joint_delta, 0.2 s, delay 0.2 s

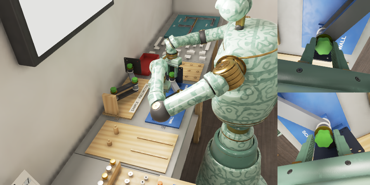R joints 64 31 -65 111 115 -134 -137, 428 -125 117, 0 0 -100, 97 -23 0, 41. L joints 65 33 -69 113 112 -128 -150, 414 124 106, 0 0 -100, -100 -1 0, 32. Torso joints 332. Base. Camera -27 1202 1018, 38 -71 -59, -91 -41 -8

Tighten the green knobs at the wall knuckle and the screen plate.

R552519436498486580858460 L500500500498499502505469 B500500500
